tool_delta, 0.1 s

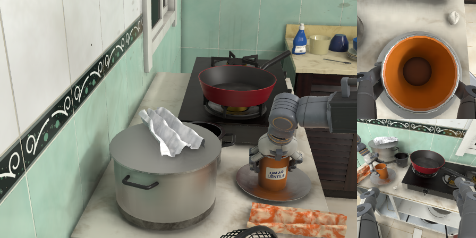R 593 320 1316, -89 45 -6, -13 -12 98, 126, tips 0 -75 146, 12 74 147, -12 74 147. L 252 608 1022, 6 86 50, 99 0 -11, 69, tips 0 47 145, 12 -39 147, -12 -40 146. Camera 668, 0 42 91, 100 0 0

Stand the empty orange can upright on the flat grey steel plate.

L500500500500500500503t500502500i500497500m500497500
